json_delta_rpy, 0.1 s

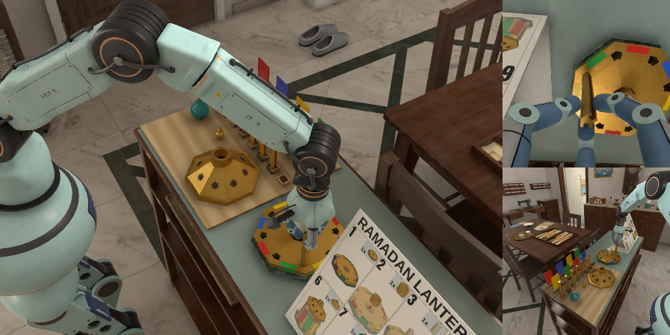R 442 -406 136, 1 1 -100, 43 90 1, 16, tips 0 -15 146, 15 8 147, -14 8 147. Base. Camera 29 -915 1052, 33 59 -74, 87 -50 -1

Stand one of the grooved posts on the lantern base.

{"arm": {"grip": 0.18}}
